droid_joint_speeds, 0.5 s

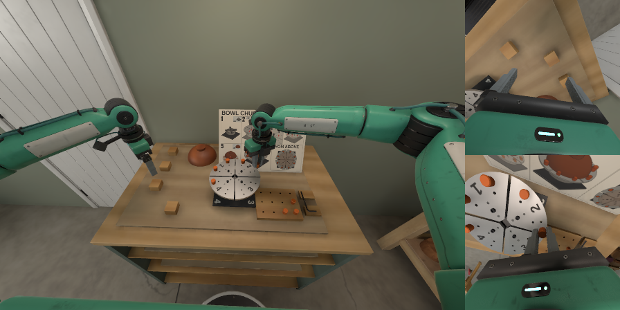R joints 100 27 -104 95 -82 80 38, 598 -82 153, 0 0 -100, 48 -88 0, 17. L joints 90 62 -85 109 91 -95 2, 546 343 186, -1 0 -100, 70 71 0, 104. Torso joints 655. Base. Camera 140 5 604, 75 3 -66, 3 -100 0

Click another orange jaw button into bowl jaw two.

[-0.02, -0.03, 0.00, -0.04, -0.01, -0.01, -0.01, 1.00, 0.00, 0.00, 0.00, 0.00, 0.00, 0.00, 0.00, 0.05, 0.000, 0.000, 0.000, 0.000]
